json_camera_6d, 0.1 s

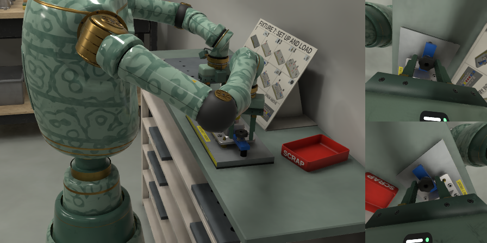R 166 37 1401, -2 91 42, -99 -8 14, 44. L 105 -69 1625, -4 91 41, 96 -8 28, 44. Base. Camera 691, 3 -91 -42
{"right": {"position": [0.166, 0.037, 1.401], "rotation": [-0.159, 0.411, -0.898, -0.987, -0.084, 0.136], "gripper": 0.044}, "left": {"position": [0.105, -0.069, 1.625], "rotation": [-0.284, -0.408, 0.868, 0.958, -0.080, 0.276], "gripper": 0.044}, "base": [0.000, 0.000, 0.000]}

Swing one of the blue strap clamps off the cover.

{"right": {"position": [0.166, 0.046, 1.405], "rotation": [-0.167, 0.410, -0.896, -0.986, -0.088, 0.144], "gripper": 0.044}, "left": {"position": [0.106, -0.061, 1.629], "rotation": [-0.438, -0.394, 0.808, 0.898, -0.146, 0.416], "gripper": 0.044}, "base": [0.000, 0.000, 0.000]}
